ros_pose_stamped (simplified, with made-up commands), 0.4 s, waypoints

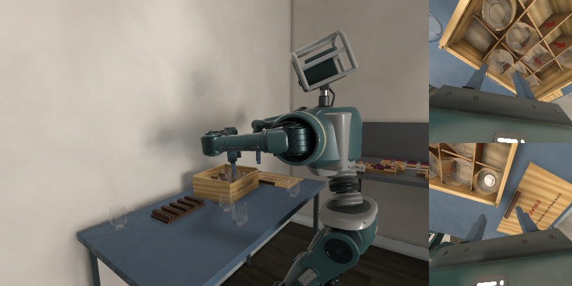R 449 -215 958, 0 0 -100, 57 -82 0, 64. L 473 -5 938, 1 -13 -99, 57 -81 11, 58. Base. Camera -258 988 1281, 65 -75 -15, -76 -65 -4
right_pose: {position: {x: 0.4494, y: -0.2149, z: 0.9578}, orientation: {x: 0.955, y: 0.298, z: 0.002, w: 0.002}}
right_gripper: {position: 0.0640}
left_pose: {position: {x: 0.4731, y: -0.0046, z: 0.9379}, orientation: {x: 0.952, y: 0.299, z: -0.016, w: 0.062}}
left_gripper: {position: 0.0580}
base: {forward: 0.0000, left: 0.0000, turn_left: 0.000}

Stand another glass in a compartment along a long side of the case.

right_pose: {position: {x: 0.4493, y: -0.2141, z: 0.9576}, orientation: {x: 0.955, y: 0.298, z: 0.001, w: 0.002}}
left_pose: {position: {x: 0.4732, y: -0.0035, z: 0.9240}, orientation: {x: 0.952, y: 0.299, z: -0.017, w: 0.062}}
left_gripper: {position: 0.0519}
base: {forward: 0.0001, left: -0.0003, turn_left: 0.000}
